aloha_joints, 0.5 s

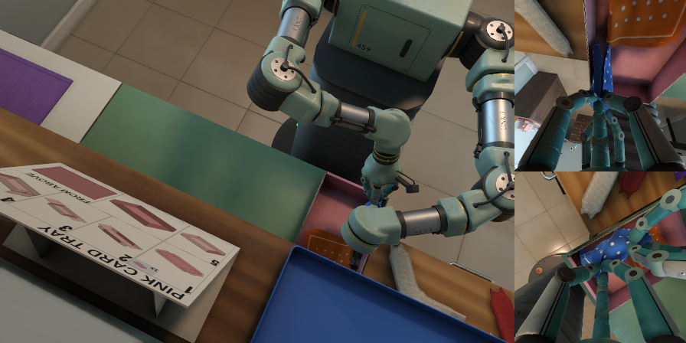R joints 101 -3 -106 110 -128 77 -25, 400 146 145, 27 23 -94, 55 -84 -4, 2, tips 0 -7 146, 9 5 148, -7 8 147. L joints 90 23 -96 80 155 -131 -129, 473 152 146, -41 13 -90, 51 -79 -34, 2, tips 0 6 147, 7 -8 147, -8 -7 148. Torso joints 348. Base. Camera 883 7 1191, -36 -15 -92, -44 90 3
[1.570, 0.407, -1.672, 1.391, 2.704, -2.288, -2.254, 0.01, 0.000, 0.006, 0.147, 0.007, -0.008, 0.147, -0.008, -0.007, 0.148, 1.770, -0.060, -1.844, 1.923, -2.239, 1.352, -0.440, 0.02, 0.000, -0.007, 0.146, 0.009, 0.005, 0.148, -0.007, 0.008, 0.147, 0.348, 0.000, 0.000, 0.000]

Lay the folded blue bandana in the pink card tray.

[1.560, 0.283, -1.763, 1.290, 2.712, -2.322, -2.195, 0.02, 0.000, -0.008, 0.139, -0.007, 0.005, 0.136, 0.010, 0.005, 0.136, 1.686, 0.043, -1.874, 2.013, -2.373, 1.272, -0.365, 0.23, 0.000, 0.019, 0.129, -0.025, -0.015, 0.118, 0.023, -0.013, 0.120, 0.348, 0.000, 0.000, 0.000]
